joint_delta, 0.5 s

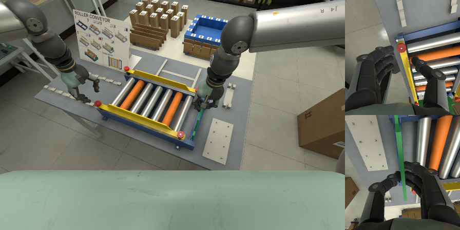R joints 111 35 -112 122 -70 8 107, 447 -131 192, 3 5 -100, 37 93 5, 2, tips 0 -10 145, 23 10 146, 0 10 146, -23 10 146. L joints 116 58 -121 103 -78 11 -88, 509 372 197, 0 0 -100, 76 -65 0, 40, tips 0 30 145, 23 -28 147, 0 -28 147, -23 -27 147. Torso joints 749. Base. Head 0 60. Camera 122 2 679, 50 0 -87, 0 -100 0

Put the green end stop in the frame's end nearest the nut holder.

R488514497502513486494498t500520489i500488495m500489495r500489496 L500500500500500500500499t500500500i500500500m500500500r500500500 B500500500
